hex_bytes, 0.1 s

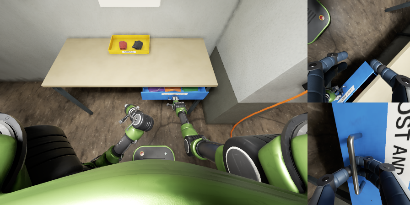R 196 947 529, 0 46 89, 0 -89 46, 0, tips 0 -4 142, 12 -1 143, -12 -1 142. L -141 662 256, -22 94 26, -60 -34 72, 43, tips 0 31 145, 12 -29 147, -12 -30 147. Base. Head 0 63. Camera 1644, 0 89 45, 100 0 0

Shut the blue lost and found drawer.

7F4824846800800800FFF800800800800800800800800800800800800800800800A89800800800800800800800800800800800800800800
